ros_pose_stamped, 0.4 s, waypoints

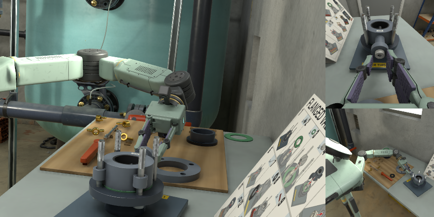R 730 -177 91, -16 -88 -45, -98 18 -1, 30. Base. Camera 836 -1079 376, -9 97 -20, 99 11 8
pose: {position: {x: 0.7302, y: -0.1775, z: 0.0912}, orientation: {x: 0.544, y: -0.655, z: 0.338, w: 0.401}}
gripper: {position: 0.0300}
base: {forward: 0.0000, left: 0.0000, turn_left: 0.000}

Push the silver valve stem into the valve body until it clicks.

pose: {position: {x: 0.7291, y: -0.1515, z: 0.0905}, orientation: {x: 0.546, y: -0.654, z: 0.334, w: 0.403}}
gripper: {position: 0.0307}
base: {forward: 0.0000, left: -0.0001, turn_left: 0.000}
